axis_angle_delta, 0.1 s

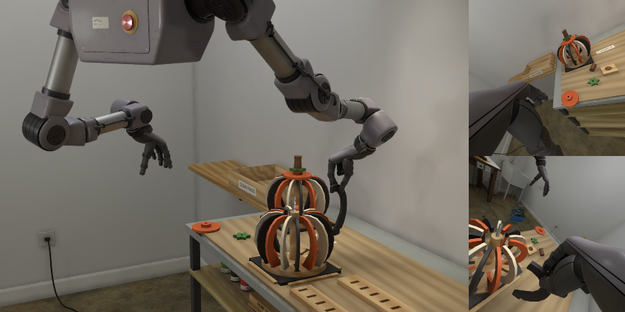R 578 -222 235, -1 6 -100, 11 99 6, 2, tips 14 39 124, 21 56 126, 5 56 125, -12 42 56, -28 39 51. L 372 324 259, 0 0 -100, -100 0 0, 96, tips 15 12 123, 26 -105 124, 5 -106 125, -16 -106 122, -40 -102 103. Base. Camera -971 -943 697, 80 57 -21, 58 -82 0

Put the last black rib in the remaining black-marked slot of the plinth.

right position: -0.8 4.6 -0.9; rotation: 0.20 -0.02 0.98 3.6; gripper: 0.0; thumb: 0.5 3.4 -1.8; index: -0.2 -2.0 -0.9; middle: 0.0 -1.7 -1.0; ring: 0.0 0.0 0.0; little: 0.0 0.0 0.0
left position: 0.0 0.0 0.0; rotation: -0.79 0.59 -0.19 0.1
base: 0.0 0.0 0.0
